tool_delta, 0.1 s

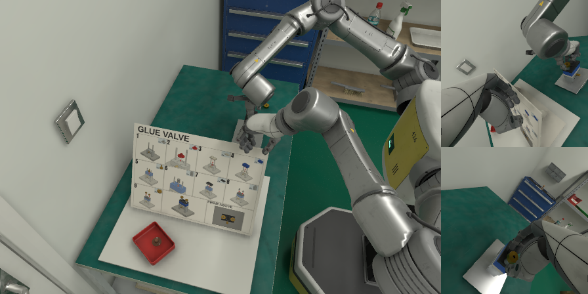R 126 803 834, 0 100 0, 12 0 99, 32, tips 15 27 134, 25 75 135, 6 75 135, -11 43 71. L 117 646 545, 0 100 0, 86 0 -52, 24, tips 15 -30 134, 25 -71 135, 6 -71 135, -11 -72 131. Base. Camera 963, 2 77 64, 100 -2 0

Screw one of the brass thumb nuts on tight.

R500500500500500445500t500500500i500500500r500500500 L500500500500500500499t500500500i500500500r500501500 B500500500
